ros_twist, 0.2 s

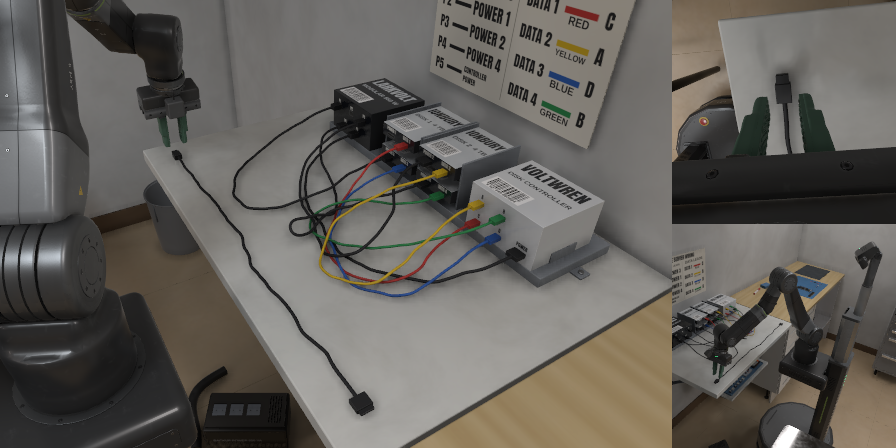R 343 476 50, 0 17 -99, 100 0 0, 25. Base. Camera 114 -567 575, 41 69 -59, 86 -51 1

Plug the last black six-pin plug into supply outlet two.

twist: {linear: {x: -0.003, y: -0.004, z: -0.098}, angular: {x: 0.00, y: 0.00, z: 0.00}}
gripper: {position: 0.025}
cmd_vel: {linear: {x: 0.000, y: 0.000}, angular: {z: 0.00}}
